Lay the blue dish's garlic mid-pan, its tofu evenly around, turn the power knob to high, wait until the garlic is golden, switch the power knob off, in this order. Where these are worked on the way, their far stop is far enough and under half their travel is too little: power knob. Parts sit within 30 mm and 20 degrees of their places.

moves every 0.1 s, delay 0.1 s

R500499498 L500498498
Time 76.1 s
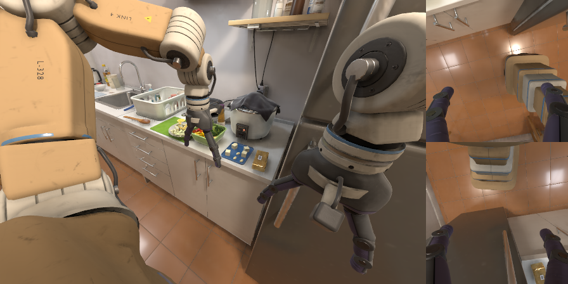C534 R537563280500600500429500570126t500426646i500574647e545482216 L490571341500600500571500430126t500575646i500426647e437489323 E545534

R500497498 L500497498
R500493498e503496502 L500493498e502492497
R500488498e504490503 L500488499e502484495
R500484498e504485503 L500483498e503479495
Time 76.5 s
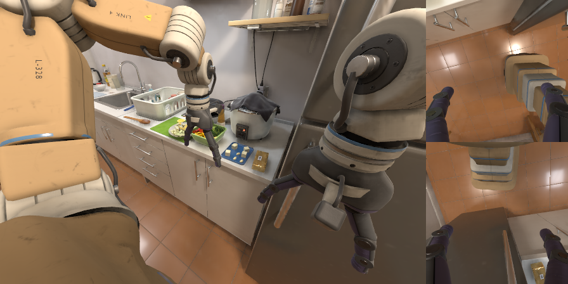C534 R537562280500600500429500570126t500426646i500574647e546482216 L490570340500600500571500430126t500575646i500426647e437489322 E545534

R500480498e504483503 L500479498e502476495
R500475499e503481502 L500475498e502474493
R500473499e502481501 L500473499e502474493
R500476498e502481502 L500475499e502476495
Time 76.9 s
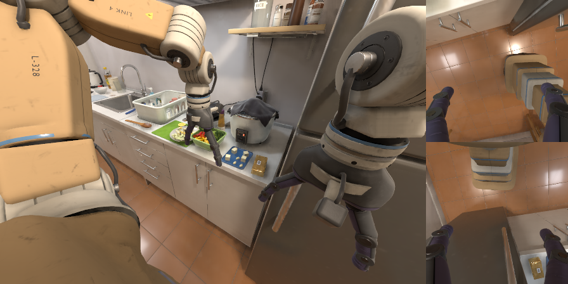C534 R537561281500600500429500570126t500426646i500574647e548483217 L490570341500600500571500430126t500575646i500426647e439487320 E545534

R500479498e502482503 L500478498e502478498
R500479498e502481503 L500478498e502478498
R500478498e501481502 L500478498e502479499
R500478498e501481503 L500478498e501479500
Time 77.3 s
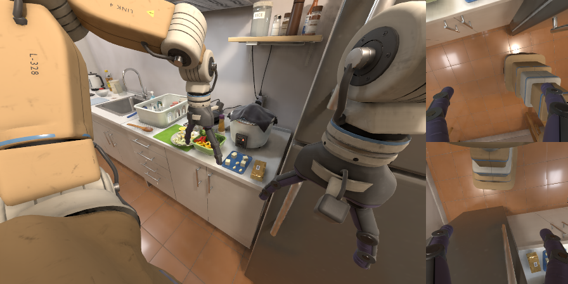C534 R538561281500600500429500570126t500426646i500574647e549483217 L491569341500600500571500430126t500575646i500426647e439486318 E545534

R500479498e501482503 L500479498e501480501
R500478499e501481503 L500477499e501479500
R500479498e501481503 L500478498e501480501
R500478498e502481503 L500478498e501480501
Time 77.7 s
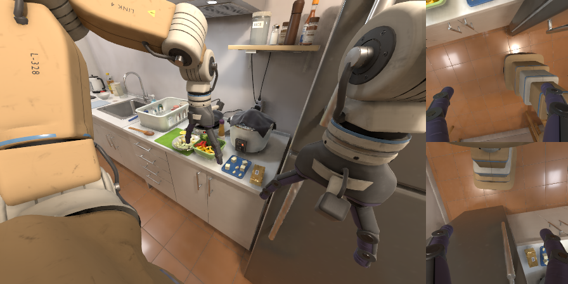C534 R538561282500600500429500570126t500426646i500574647e550483218 L491569342500600500571500430126t500575646i500426647e440486318 E545534

R500477498e502481503 L500478498e501480501
R499479498e501482503 L500479498e501480501
R500479498e500481503 L500478498e501480501
R500479498e500481503 L500479498e501480502
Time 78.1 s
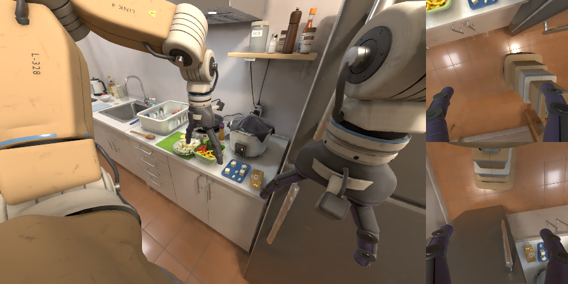C534 R538561282500600500429500570126t500426646i500574647e551484218 L491569342500600500571500430126t500575646i500426647e440486318 E545534

R500479498e500481502 L500478498e501480501
R500478498e499480502 L500477498e501480501
R500478498e499480502 L500477498e501480501
R500477498e499480502 L500478498e502479501
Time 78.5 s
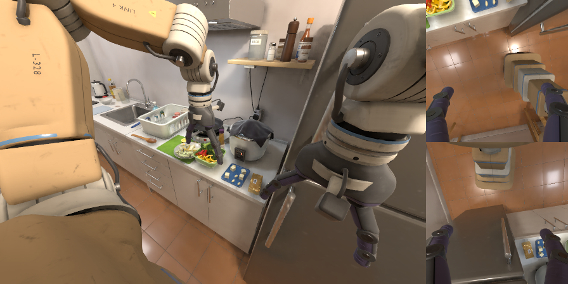C534 R538561282500600500429500570126t500426646i500574647e551484219 L491569342500600500571500430126t500575646i500426647e440486318 E545534

R500479498e500481502 L500479498e502480501
R500483498e500482503 L500482498e502482503
R500487498e501484504 L500486499e501484504
R500492498e500491503 L500491499e501491503
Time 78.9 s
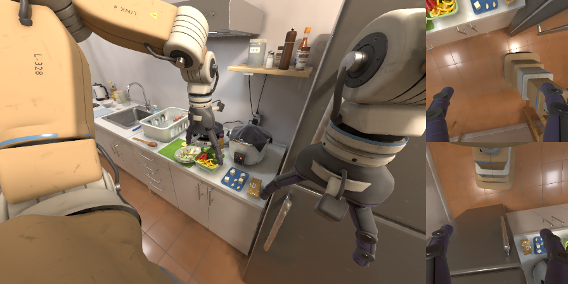C534 R538562282500600500429500570126t500426646i500574647e551484219 L491570342500600500571500430126t500575646i500426647e440486319 E545534

L500496498
hold
hold
hold
hold
